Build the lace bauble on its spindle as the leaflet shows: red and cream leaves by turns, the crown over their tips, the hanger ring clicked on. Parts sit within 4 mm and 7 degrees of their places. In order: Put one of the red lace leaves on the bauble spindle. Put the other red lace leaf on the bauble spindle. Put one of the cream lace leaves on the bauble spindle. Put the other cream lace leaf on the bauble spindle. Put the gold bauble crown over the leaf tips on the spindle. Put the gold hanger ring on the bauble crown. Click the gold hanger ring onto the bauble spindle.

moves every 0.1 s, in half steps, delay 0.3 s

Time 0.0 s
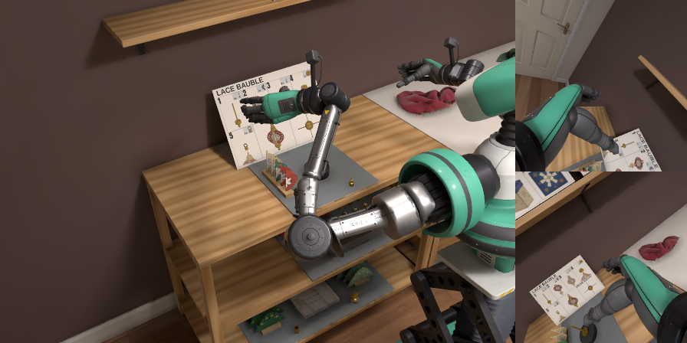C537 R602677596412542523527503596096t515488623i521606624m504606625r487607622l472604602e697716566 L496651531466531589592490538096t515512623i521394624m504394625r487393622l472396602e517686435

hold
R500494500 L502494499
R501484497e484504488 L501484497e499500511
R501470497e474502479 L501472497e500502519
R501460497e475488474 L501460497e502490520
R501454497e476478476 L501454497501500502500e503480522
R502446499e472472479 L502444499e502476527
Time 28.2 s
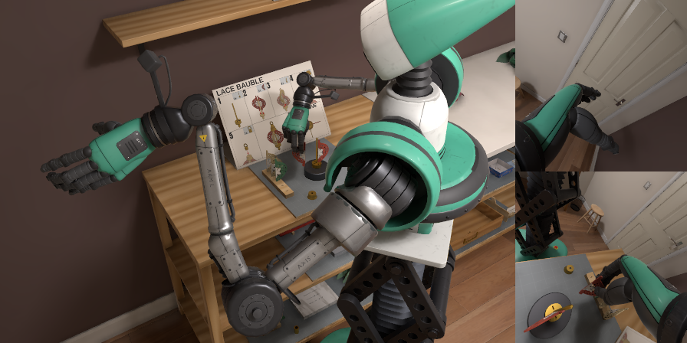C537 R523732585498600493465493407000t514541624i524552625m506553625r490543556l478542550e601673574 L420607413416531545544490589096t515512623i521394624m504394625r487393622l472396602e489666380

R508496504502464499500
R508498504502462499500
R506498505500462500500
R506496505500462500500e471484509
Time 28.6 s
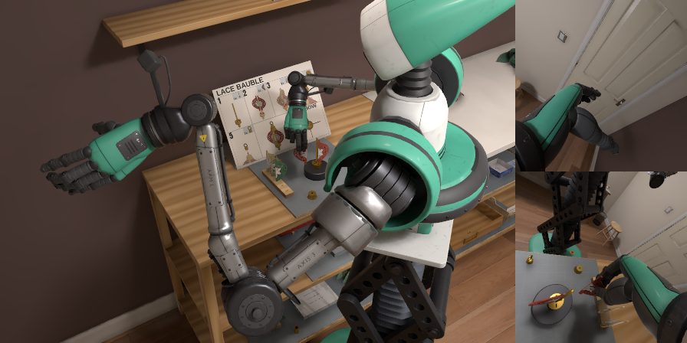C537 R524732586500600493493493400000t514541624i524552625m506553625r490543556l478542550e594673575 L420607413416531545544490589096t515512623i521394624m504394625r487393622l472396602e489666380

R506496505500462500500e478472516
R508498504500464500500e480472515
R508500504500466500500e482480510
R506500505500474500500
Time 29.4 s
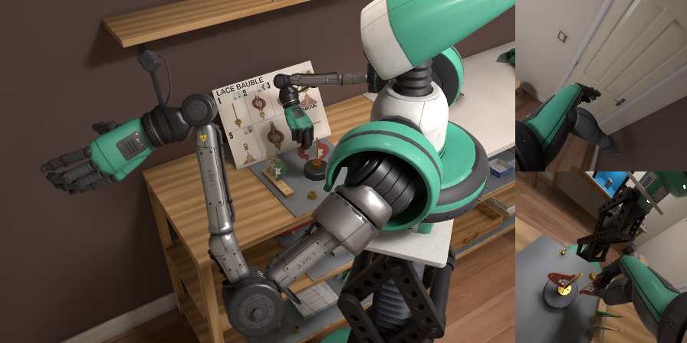C537 R527731588503600493543493410000t514541624i524552625m506553625r490543556l478542550e584667579 L420607413416531545544490589096t515512623i521394624m504394625r487393622l472396602e489666380

R500500500
R503504501500498500500
R508508504500494500500
R511512507500494500500
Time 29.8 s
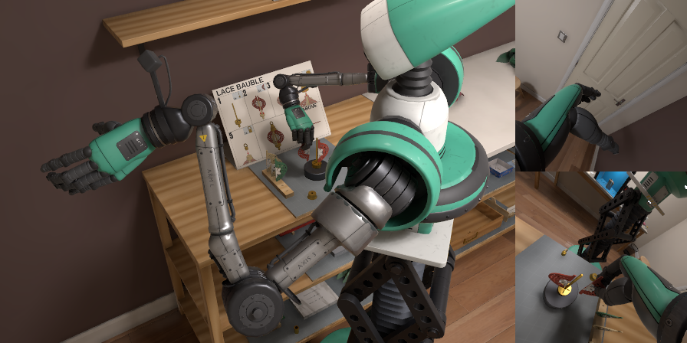C537 R527731588503600494543494410000t514541624i523552625m505553625r490543556l478542550e584667579 L420607413416531545544490589096t515512623i521394624m504394625r487393622l472396602e489666380

R510510505
R505506503
R503502501
hold
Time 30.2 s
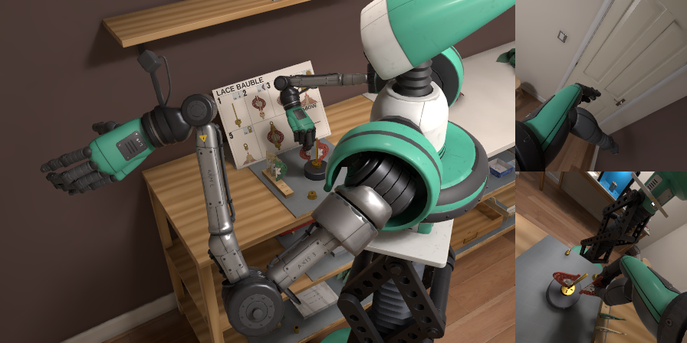C537 R529733589503600494546494411000t514541624i523552625m505553625r490543556l478542550e584667579 L420607413416531545544490589096t515512623i521394624m504394625r487393622l472396602e489666380

hold
hold
R500500500
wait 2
R504500507497500497500
R510500512494500494500t502518493
R513502515493500492500e484494501
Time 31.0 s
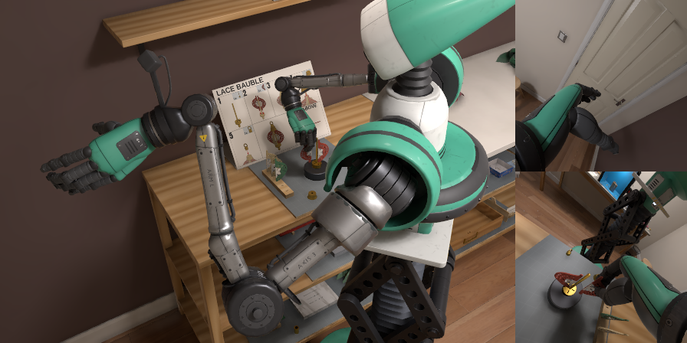C537 R529734590503600494546494411000t514541624i523552625m505553625r490543556l478542550e584667578 L420607413416531545544490589096t515512623i521394624m504394625r487393622l472396602e489666380

R511502515494500494500e482492504
R507504510496502495500e490494501
R505506503e496496501
R502502499500500500500
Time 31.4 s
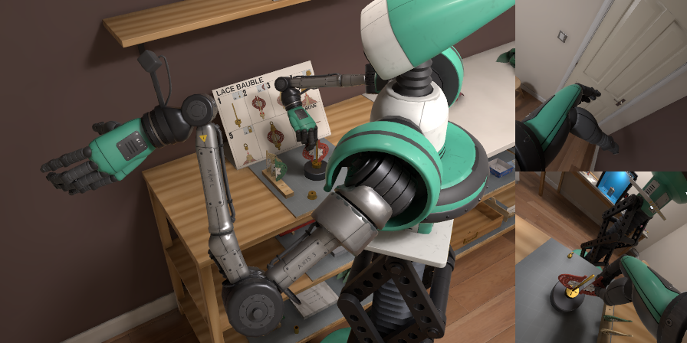C537 R531734591507599491546488412000t514541624i523552625m505553625r490543556l478542550e582667578 L420607413416531545544490589096t515512623i521394624m504394625r487393622l472396602e489666380

hold
hold
hold
hold
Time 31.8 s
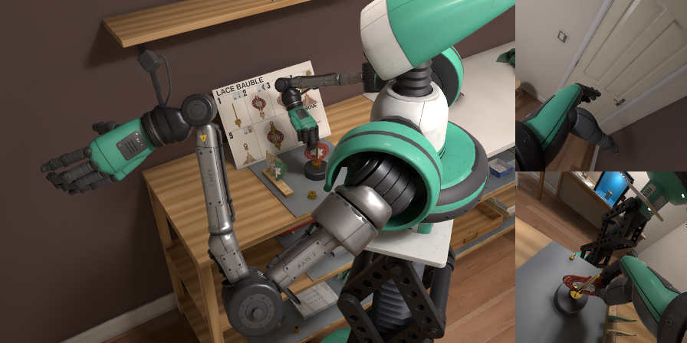C537 R532735593509599489545486412000t514541624i523552625m505553625r490543556l478542550e580666579 L420607413416531545544490589096t515512623i521394624m504394625r487393622l472396602e489666380

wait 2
R502502499
R504504499
R503506497
R501504497
R499504496
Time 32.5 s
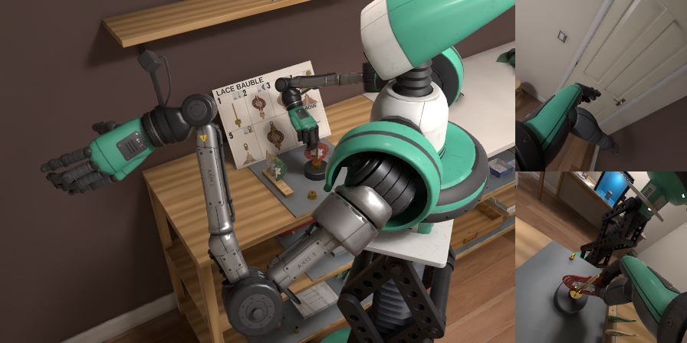C537 R532735593509599489545486412000t514541624i523552625m505553625r490543556l478542550e580666579 L420607413416531545544490589096t515512623i521394624m504394625r487393622l472396602e489666380

R499504496
R499506498
R500506500
R500504500
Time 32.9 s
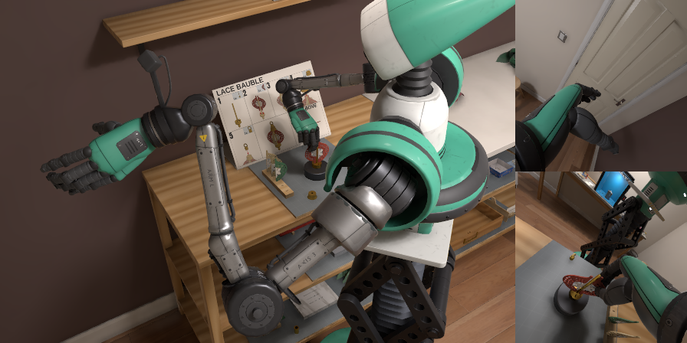C537 R533736592509599489545486412000t514541624i523552625m505553625r490543556l478542550e581666579 L420607413416531545544490589096t515512623i521394624m504394625r487393622l472396602e489666380

R500504500
hold
hold
hold
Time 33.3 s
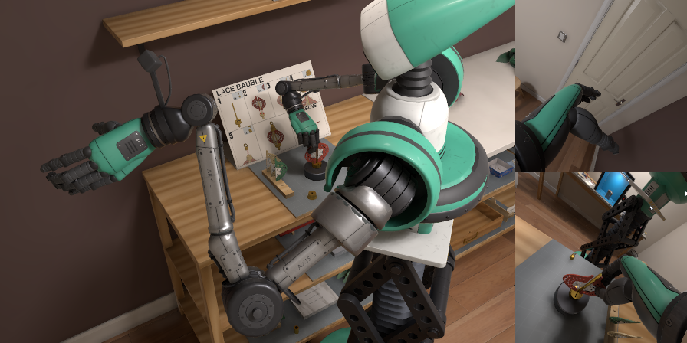C537 R533737592509599489545486412000t514541624i523552625m505553625r490543556l478542550e580667578 L420607413416531545544490589096t515512623i521394624m504394625r487393622l472396602e489666380

R500502500
R500506500
R499508498
R500506500
R502504499
